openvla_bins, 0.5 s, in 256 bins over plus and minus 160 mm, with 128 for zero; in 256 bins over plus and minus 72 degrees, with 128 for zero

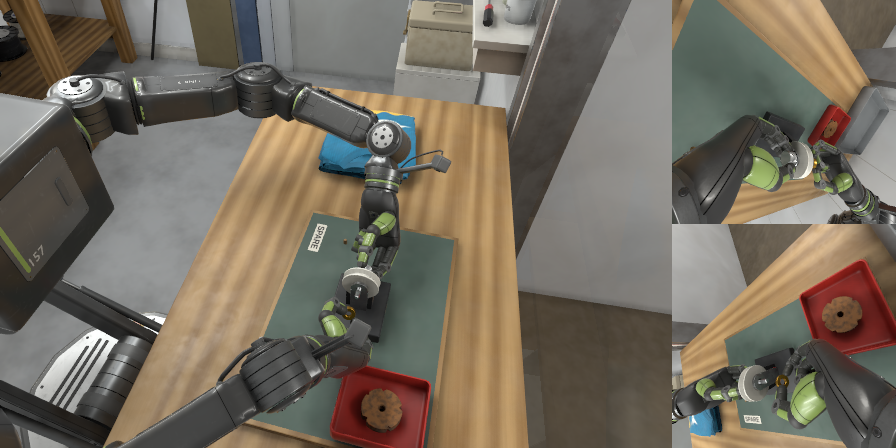R 18 136 762, 6 -52 85, 60 70 39, 7, tips 18 30 107, 18 61 108, 6 44 66, -10 42 58, -22 41 53. L 49 71 812, -45 69 -56, -31 -71 -63, 15, tips 15 -33 123, 23 -62 125, 6 -62 125, -10 -43 56, -22 -42 51. Base. Camera 742, 1 -67 -74

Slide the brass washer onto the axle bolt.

135 120 134 154 130 147 10 128 128 128 128 128 128 128 128 128 128 128 128 128 128 128 128 128 128 128 128 128 0 128 128 128 128 128 128 128 128 128 128 128 128 128 128 128 128 128 128
